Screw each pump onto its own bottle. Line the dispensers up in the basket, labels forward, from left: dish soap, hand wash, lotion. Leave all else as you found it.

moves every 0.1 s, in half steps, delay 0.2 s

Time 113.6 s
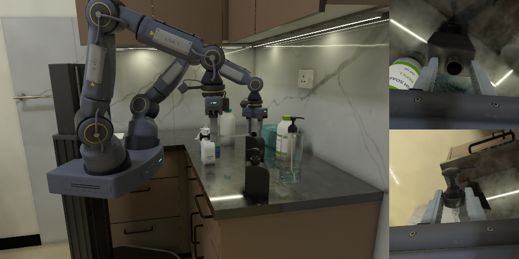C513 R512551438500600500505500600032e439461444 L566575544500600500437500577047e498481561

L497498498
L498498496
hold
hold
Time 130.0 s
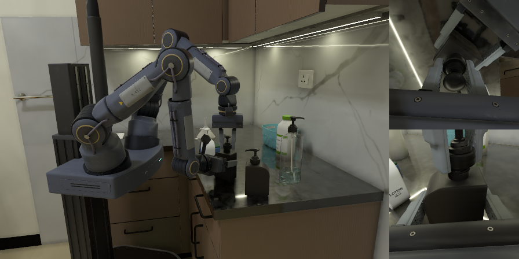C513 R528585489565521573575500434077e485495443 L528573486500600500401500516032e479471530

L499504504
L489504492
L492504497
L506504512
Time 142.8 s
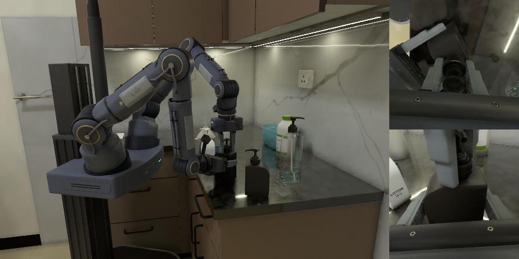C513 R528585489564521574575500434077e485495443 L527576486500600500600500508032e497480549

L498500503502612501500
L498500503502612501500
L499500504500614500500
L499500504500612500500
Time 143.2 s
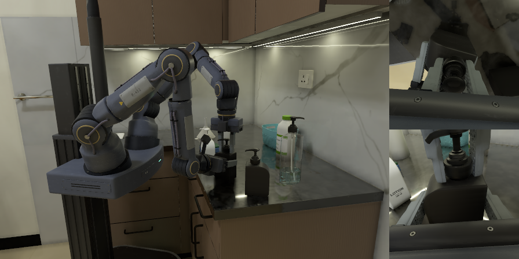C513 R528585489564521574575500434077e485495443 L527576486500600500575500433032e502484553

L500500503501602498500
L499500502501576498500
L499500502501552498500
L499500502501544498500
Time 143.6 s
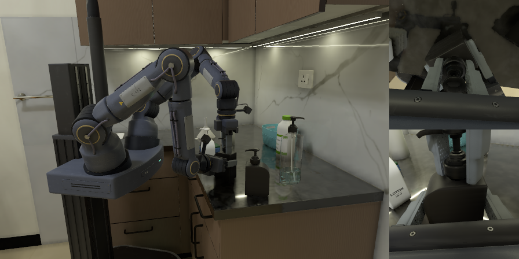C513 R528585489564521574575500434077e485495443 L527576486500600500510500401032e505488556

L499500502500540500500e512516507
L499500502500540500500
L498500503501540498500
L498500503501542498500
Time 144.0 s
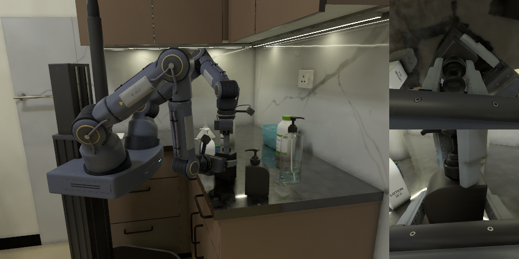C513 R528585489565521573575500434077e485495443 L527576486500600500480500402032e507491557

R497498500500500500500 L497498500500492500500
hold
L500498500500482500500
hold
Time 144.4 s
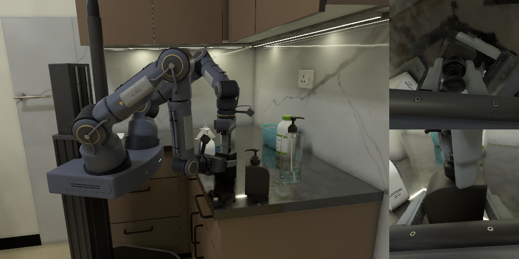C513 R528585489564521574575500434077e485495443 L527576486500600500470500405032e507491557

hold
L500498500500504500500
L500498500500514500500
L497500500500520500500
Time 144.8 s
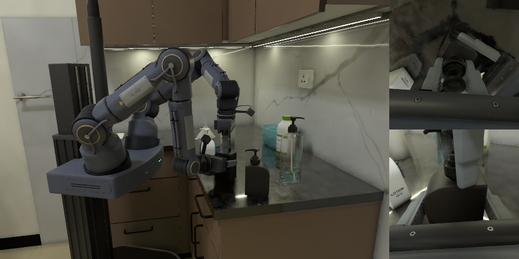C513 R528585489564521574576500435077e485495443 L527576486500600500471500404032e507491557

L497500500500522500500
L497500500500516500500
L497498500500510500500
hold
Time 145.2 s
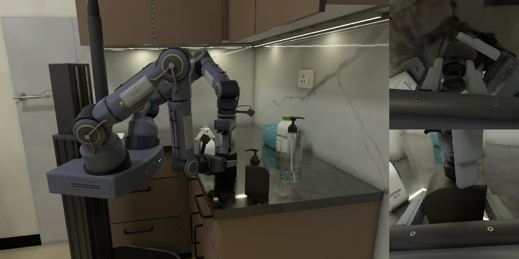C513 R528585489567521571573500432077e485495443 L527576486500600500462500408032e507491558

hold
L499498502500506500512
hold
hold
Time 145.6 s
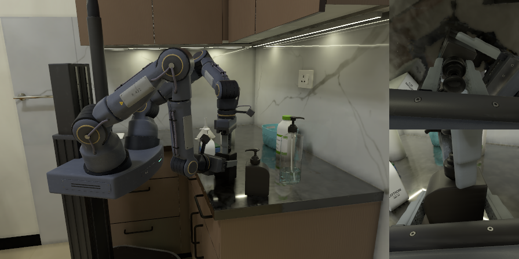C513 R528585489567521571573500432077e485495443 L527576486500600500461500408032e507491558

hold
hold
L497500500
L498500499499498492500
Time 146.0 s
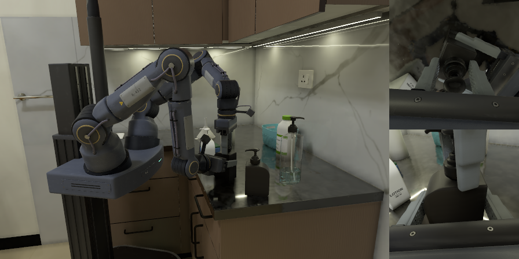C513 R528585489565521573575500433077e485495443 L527576486500600500459500409044e507491558

L500498500497492478500
L503496500492488464500
L504496501488486456500
L506496499486484452500
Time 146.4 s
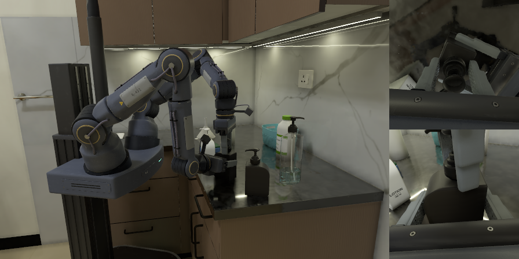C513 R528585489565521573575500433077e485495443 L527576486510600498462502408044e504487558

L504494501486484452500e464462485
L503492500485484454500
L503492500486488462500
L498492499491492476500
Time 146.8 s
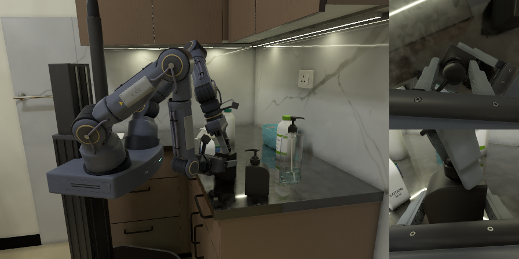C513 R528585489565521573575500433077e485495443 L529575486543590492473504404044e496478556

L498496499497496488500
L499498502
hold
hold
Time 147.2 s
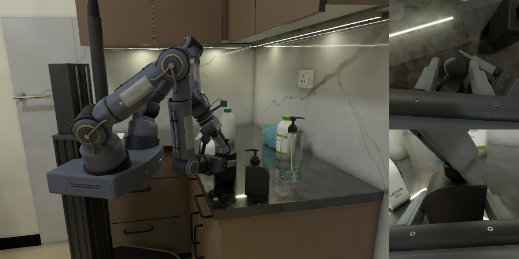C513 R528585489565521573574500433077e485495443 L529574486556582489478502402044e494477553

R499498502500500500524 L498498499498500499460
L498498499498500499460
L497498500500500500460
hold
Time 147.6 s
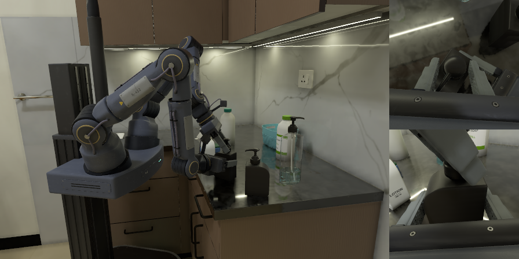C513 R528585489565521573574500433077e485495443 L529574486557582489478502402044e494477553

R498500499 L499498502500500500467
hold
R490496490 L497490500
R475492477 L498474499
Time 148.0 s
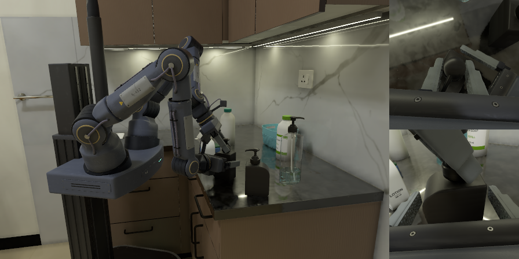C513 R528585489565521573574500433101e485495443 L529574486556582489478502402032e494477553

R458486459 L503456502
R449482447 L514444511
R451462451 L532444534
R466428465e438432486 L553452567
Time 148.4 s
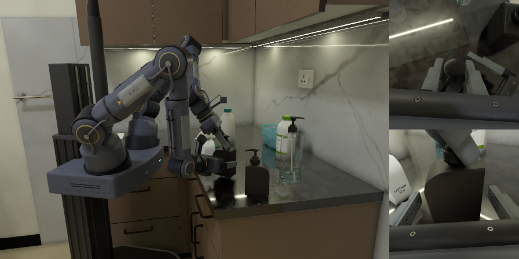C513 R522583483565521573574500433101e482492437 L530568486556582489478502402032e490473557

R480406483 L565458598500488500500
R491410496 L564462612500464500500
R496436499 L561462612501448498500
R498470499 L559462611501444498500
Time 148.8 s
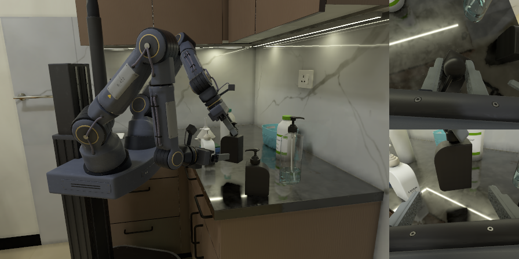C513 R516569477565521573574500433101e467477435 L541558501557582492484502401032e483470570

R500490500 L560460614501446498500
L559460616500452500500e491500526
L555458613500454500500e495504524
L555462613500454500500
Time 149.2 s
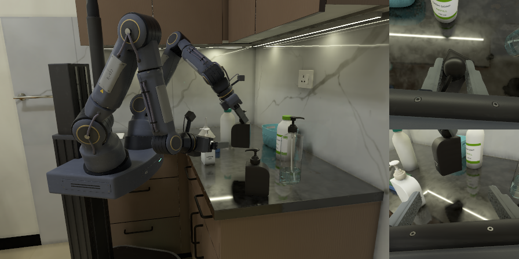C513 R516563476565521573574500433101e462474435 L554550525555582514523502403032e479469575

L554464612501452498500
L555464613501448498500
L555468611501450498500
L561472612501454498500
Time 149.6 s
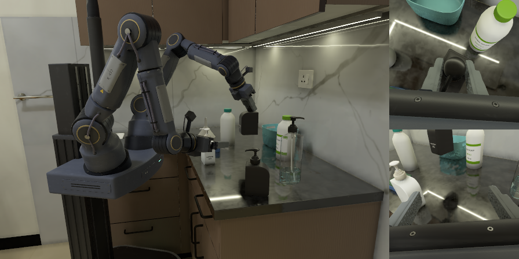C513 R516563476565521573574500433101e462474435 L565543548547582532554502416032e481471577

L563484609501460498500
L567498604501464498500
L566510592501468498500
L556520569501472498500
